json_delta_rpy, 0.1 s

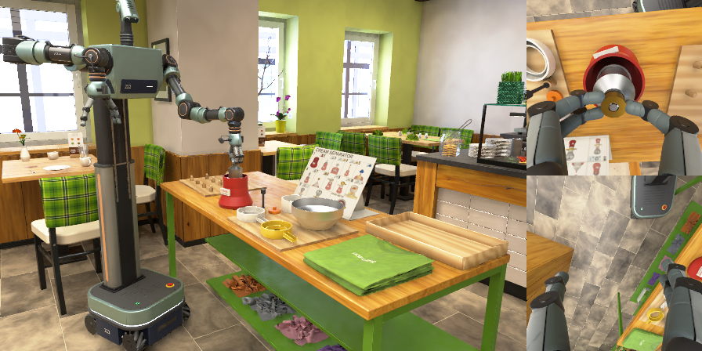R 393 -431 439, 0 0 -100, 0 100 0, 126, tips 0 -75 146, 12 74 147, -12 74 147. L 606 137 209, 0 0 -100, -84 54 0, 24, tips 0 21 129, 12 -19 130, -12 -20 130. Base. Camera 1737 -1405 562, -52 83 -21, 85 53 0

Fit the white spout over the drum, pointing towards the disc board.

{"left": {"position": {"x": 0.9, "y": 0.7, "z": -0.2}, "rotation": {"roll": -0.1, "pitch": 0.4, "yaw": -11.4}, "grip": 0.07}}
